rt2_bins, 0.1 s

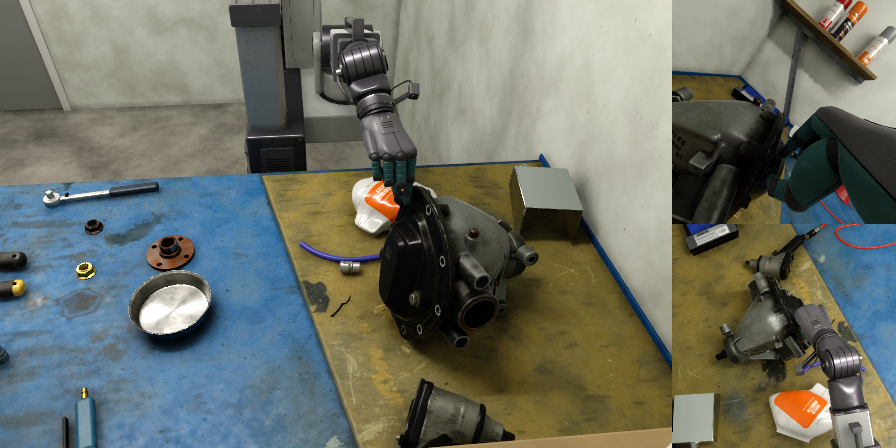R 74 -667 1138, 8 -33 -94, 19 -92 34, 9, tips 15 28 122, 15 68 123, 7 36 87, -9 31 78, -18 32 70. Camera -97 -1334 1703, 6 73 -69, 100 -8 0

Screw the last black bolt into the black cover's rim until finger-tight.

0 127 128 128 130 115 133 229 128 128 128 128 128 128 128 128 128 128 128 128 128 128 128
